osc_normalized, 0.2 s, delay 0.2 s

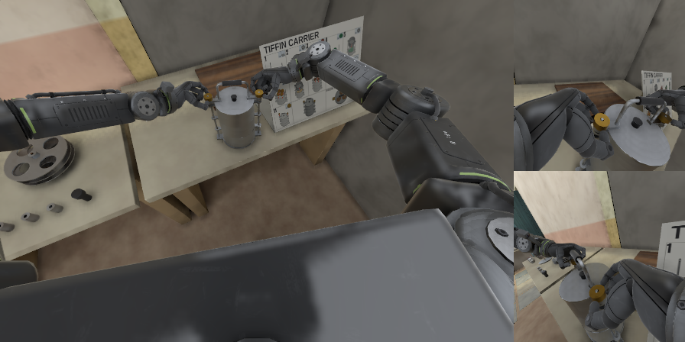R 592 -98 193, -51 67 -54, 79 61 0, 18, tips 14 18 91, 14 61 92, 5 36 62, -8 34 55, -18 33 50. L 605 52 193, -2 -84 -55, -100 2 0, 19, tips 13 -17 90, 14 -61 91, 5 -37 63, -8 -34 56, -18 -33 50. Base. Camera 118 -11 616, 45 -8 -89, -17 -98 0

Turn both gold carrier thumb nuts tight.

[-0.005, 0.007, 0.000, 0.000, 0.000, 0.000, 0.73, 0.000, 0.006, 0.000, 0.000, -0.006, 0.000, 0.000, 0.000, 0.000, 0.000, 0.000, 0.000, 0.000, 0.000, 0.000, -0.001, -0.006, 0.000, 0.000, 0.000, 0.000, 0.71, 0.000, -0.006, 0.000, 0.000, 0.006, 0.000, 0.000, 0.000, 0.000, 0.000, 0.000, 0.000, 0.000, 0.000, 0.000, 0.000, 0.000, 0.000]
